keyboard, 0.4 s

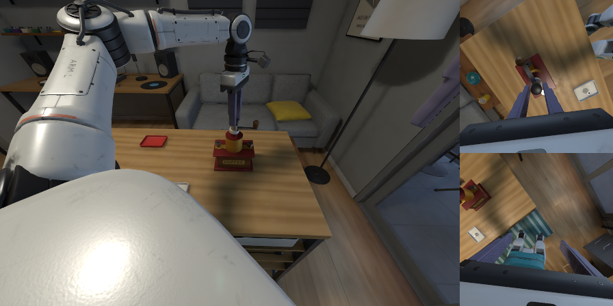R 247 73 92, 0 100 0, 68 0 -73, 128. L 18 284 500, 0 100 0, -38 0 -92, 35. Base. Head 47 42. Camera 507, 0 67 74, 100 0 0

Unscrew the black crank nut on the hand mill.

L> e51
